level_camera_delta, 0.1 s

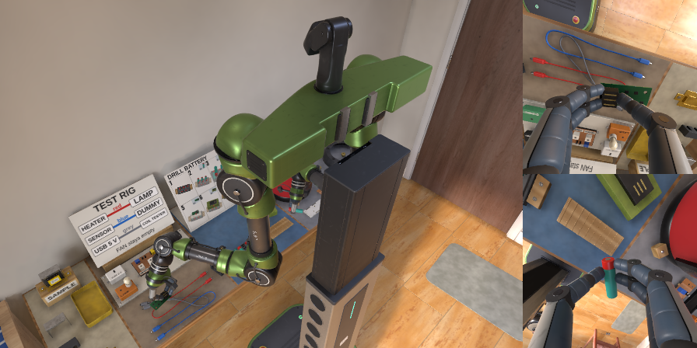R 120 1279 1170, -9 99 12, 15 -11 98, 11, tips 0 -15 145, 12 13 146, -12 13 145. L -380 1259 735, 0 100 0, -62 0 -79, 16, tips 0 17 145, 12 -16 146, -12 -16 146. Base. Camera 1409, -1 67 74, 100 2 0

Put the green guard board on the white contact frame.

R454514465510436504489t500518492i500484493m500485493 L500500500500500500485t500482493i500516493m500517493 B500500500
